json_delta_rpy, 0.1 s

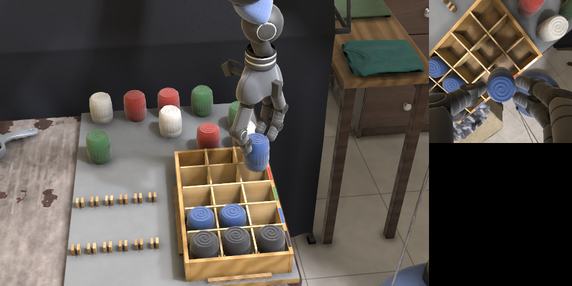R 424 -471 186, 0 -1 -100, -100 5 0, 46, tips 0 -35 177, 15 33 178, -15 34 178. Camera 1306 69 972, -64 -47 -61, -59 81 -1

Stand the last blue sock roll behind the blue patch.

{"arm": {"position": {"x": 17.9, "y": 16.2, "z": -1.0}, "grip": 0.20}}
